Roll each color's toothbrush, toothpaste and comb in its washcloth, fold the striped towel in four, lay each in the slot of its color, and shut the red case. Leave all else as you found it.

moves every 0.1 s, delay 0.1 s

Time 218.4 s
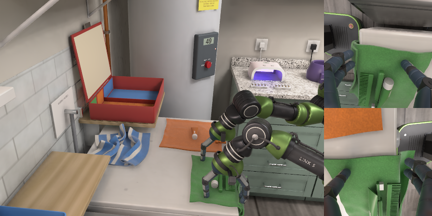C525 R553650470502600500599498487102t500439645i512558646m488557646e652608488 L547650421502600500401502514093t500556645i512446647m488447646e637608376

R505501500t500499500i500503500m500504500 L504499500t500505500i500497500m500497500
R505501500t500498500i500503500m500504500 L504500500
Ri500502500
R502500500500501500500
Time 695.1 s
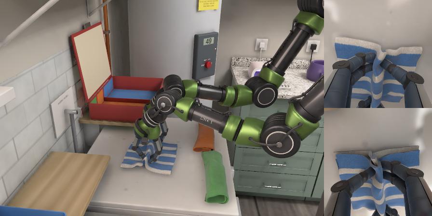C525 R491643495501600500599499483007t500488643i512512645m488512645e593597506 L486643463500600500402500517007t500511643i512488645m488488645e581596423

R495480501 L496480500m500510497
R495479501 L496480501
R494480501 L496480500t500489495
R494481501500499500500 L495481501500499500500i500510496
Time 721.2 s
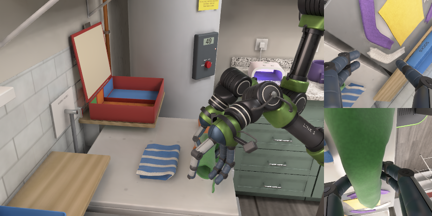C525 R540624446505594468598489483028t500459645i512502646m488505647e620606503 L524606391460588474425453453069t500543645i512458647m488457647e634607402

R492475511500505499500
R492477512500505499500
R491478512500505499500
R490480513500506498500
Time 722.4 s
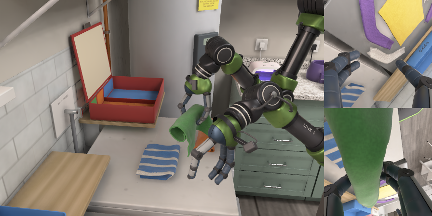C525 R526604464501594466590484459028t500459645i512502646m488504647e604601501 L524606391460588474425453453069t500543645i512458647m488457647e634607402

R477486537500512500500
R477487538499513500500
R476488539499513500500
R476489540500514499500
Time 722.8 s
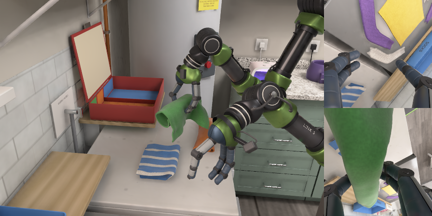C525 R518600477497594465582483446027t500459645i512502646m488504647e598599504 L524606391460588474425453453069t500543645i512458647m488457647e634607402

R475490540500514499500
R475491540500514499500
R476493539499513499500
R477493538499513500500
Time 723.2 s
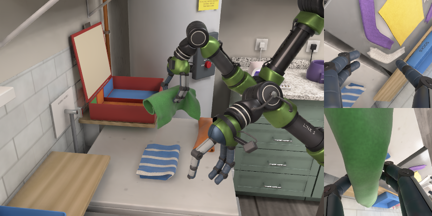C525 R509597491493593465572481433027t500459645i512502646m488504647e591596508 L524606391460588474425453453069t500543645i512458647m488457647e634607402

R477495537499513500500
R477496535500513500500
R478498533500512499500
R478498531499512499500
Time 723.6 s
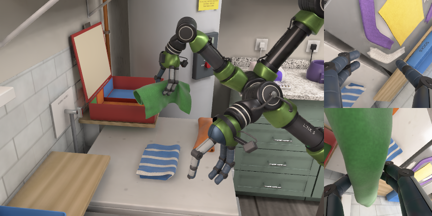C525 R500595504488593465560479423027t500459645i512502646m488504647e585592512 L524606391460588474425453453069t500543645i512458647m488457647e634607402

R478499532499512500500
R478499532499513500500
R478499533499513500500
R477499533499514499500
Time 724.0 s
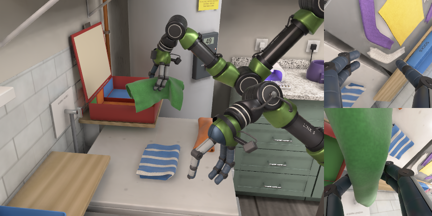C525 R492595515484593466548477415027t500459645i512502646m488504647e579588517 L524606391460588474425453453069t500543645i512458647m488457647e634607402

R477499532499514500500
R477499532499513500500
R477499531499513500500
R477499531498513500500
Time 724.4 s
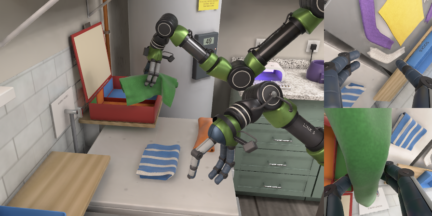C525 R483595527480592467534475409027t500459645i512502646m488504647e573583521 L524606391460588474425453453069t500543645i512458647m488457647e634607402

R478500530498513500500
R479499529498512500500
R480499528499512500500
R481499527499511500500
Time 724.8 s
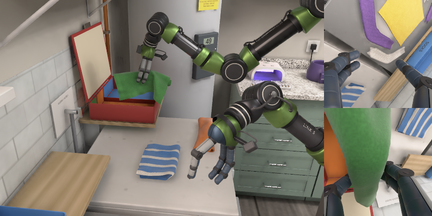C525 R475596537475592468519473406027t500459645i512502646m488504647e568577526 L524606391460588474425453453069t500543645i512458647m488457647e634607402

R482500525499510500500
R484499523498510500500
R486499521498509500500
R487499519498508501500
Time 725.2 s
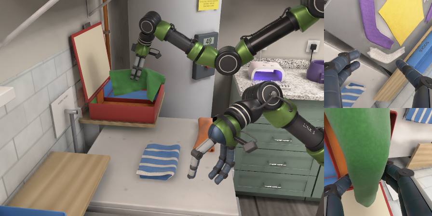C525 R468596546472591470507470405027t500459645i512502646m488504647e563571530 L524606391460588474425453453069t500543645i512458647m488457647e634607402

R489500518499507501500
R489501516499506501500
R490502515499505500500
R491503515498505500500
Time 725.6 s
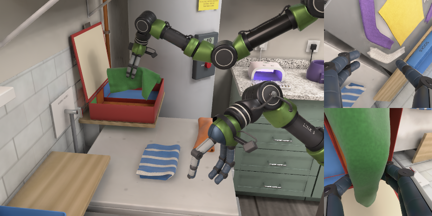C525 R463597552469590470500469405027t500459645i512502646m488504647e561566533 L524606391460588474425453453069t500543645i512458647m488457647e634607402

R492505514498505500500
R492506513498505501500
R493507512499504501500
R493507512499504501500
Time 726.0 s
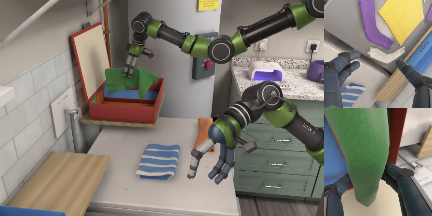C525 R460599557467589470494466406027t500459645i512502646m488504647e558561536 L524606391460588474425453453069t500543645i512458647m488457647e634607402

R494507511499504500500
R495508510498503500500
R496508508498503500500
R498509506
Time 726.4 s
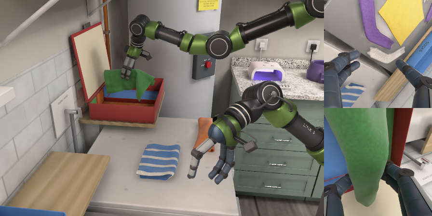C525 R457602561466589469490464407027t500459645i512502646m488504647e557557538 L524606391460588474425453453069t500543645i512458647m488457647e634607402

R499505504499501501500
hold
hold
hold
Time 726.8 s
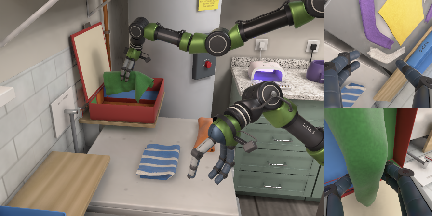C525 R456604563465588468489463408027t500459645i512502646m488504647e557557539 L524606391460588474425453453069t500543645i512458647m488457647e634607402

hold
hold
hold
R501498498
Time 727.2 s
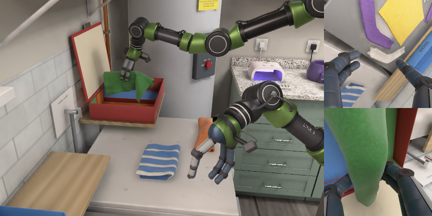C525 R456604563465588468489463408027t500459645i512502646m488504647e557557539 L524606391460588474425453453069t500543645i512458647m488457647e634607402

hold
hold
hold
R502499500
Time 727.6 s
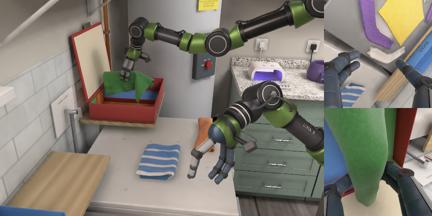C525 R456604563465588468489463408027t500459645i512502646m488504647e557557538 L524606391460588474425453453069t500543645i512458647m488457647e634607402

hold
hold
hold
hold
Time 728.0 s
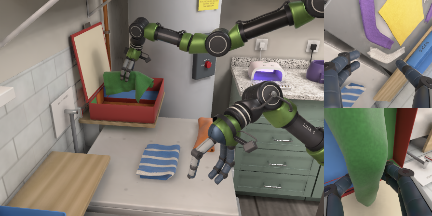C525 R457604563465588468489463408027t500459645i512502646m488504647e557557539 L524606391460588474425453453069t500543645i512458647m488457647e634607402

hold
hold
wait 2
R503501509503500499500
R504504518506500499500
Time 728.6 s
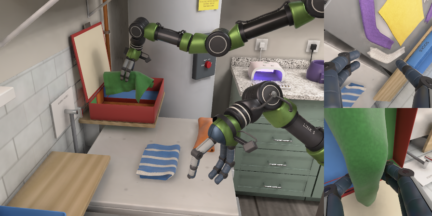C525 R457604563465588469489463408027t500459645i512502646m488504647e557557539 L524606391460588474425453453069t500543645i512458647m488457647e634607402

R505507524509501499500
R506508524509501499500
R506509521508500499500
R505509518507500499500
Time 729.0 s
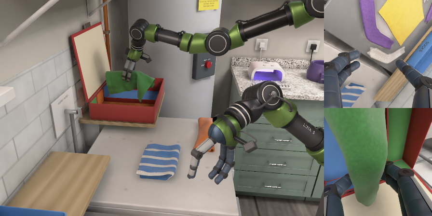C525 R458607572467592478488473404027t500459645i512502646m488504647e557556540 L524606391460588474425453453069t500543645i512458647m488457647e634607402

R504509512506500499500
R503509508506500500500
R502510503504500500500
R502512499503500500500
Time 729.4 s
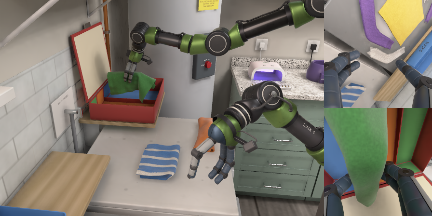C525 R459611576467593484488479403027t500459645i512502646m488504647e557557540 L524606391460588474425453453069t500543645i512458647m488457647e634607402

R501512497502500500500
R501513496502500499500
R501513495502500499500
R500512494502500499500
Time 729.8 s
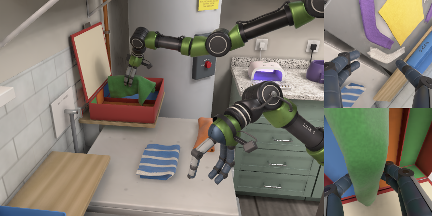C525 R458616575468594486488481402027t500459645i512502646m488504647e557557539 L524606391460588474425453453069t500543645i512458647m488457647e634607402

R501511493
R501509492501500499500
R501507490500500499500
R500505487499500499500
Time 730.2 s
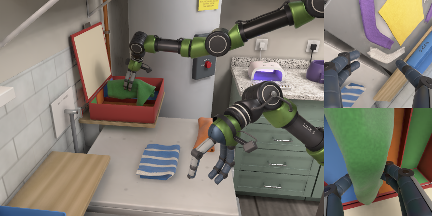C525 R458620573469594487488483402027t500459645i512502646m488504647e556556538 L524606391460588474425453453069t500543645i512458647m488457647e634607402

R499504483497500499500
R499504480496500499500
R498503477495500499500
R499503476495500499500
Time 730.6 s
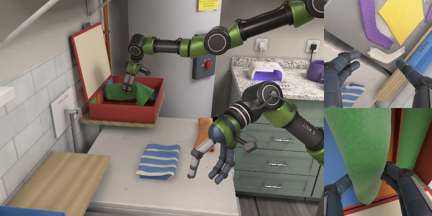C525 R457622566471594483488479403027t500459645i512502646m488504647e555554536 L524606391460588474425453453069t500543645i512458647m488457647e634607402

R499502475495499499500
R499501476495499500500i500494498
R499500478495500500500
R499500480495500500500m500494498
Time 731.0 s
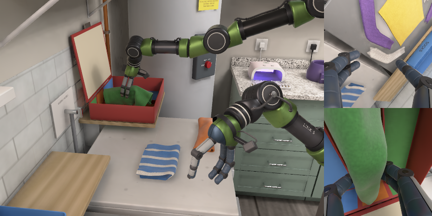C525 R456623558471593477488473404026t500459645i512501646m488504647e553553534 L524606391460588474425453453069t500543645i512458647m488457647e634607402

R500500481495500500500
R500500481495500501500t500508500
R500500481496500501500
R500499481496500501500t500508499
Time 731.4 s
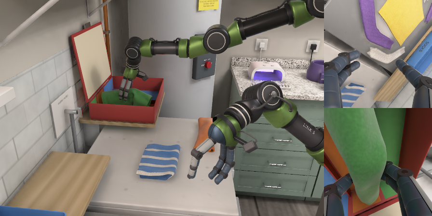C525 R455624551471591472488467406026t500459645i512501647m488503647e553553532 L524606391460588474425453453069t500543645i512458647m488457647e634607402

R500499482496500501500
R500499484496500500500
R501499488497500500500t500508499
R501498494
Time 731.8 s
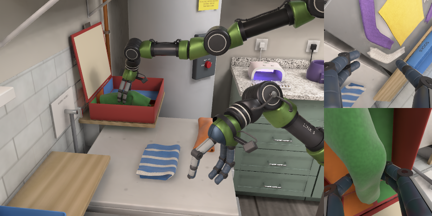C525 R454624545471590468488463408025t500460645i512501647m488504647e553553530 L524606391460588474425453453069t500543645i512458647m488457647e634607402

Rm500494497
hold
hold
hold
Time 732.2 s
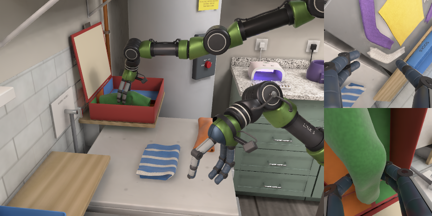C525 R454624545470590467488462408025t500460645i512501646m488503647e553553530 L524606391460588474425453453069t500543645i512458647m488457647e634607402

hold
R503498500
hold
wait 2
R502500496500500501500
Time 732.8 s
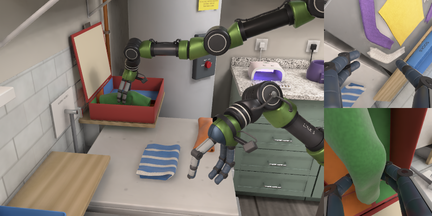C525 R454624545470590467488463408025t500460645i512501646m488503647e553554530 L524606391460588474425453453069t500543645i512458647m488457647e634607402

R502502493
R502504490
R502504490501500502500
R502505491
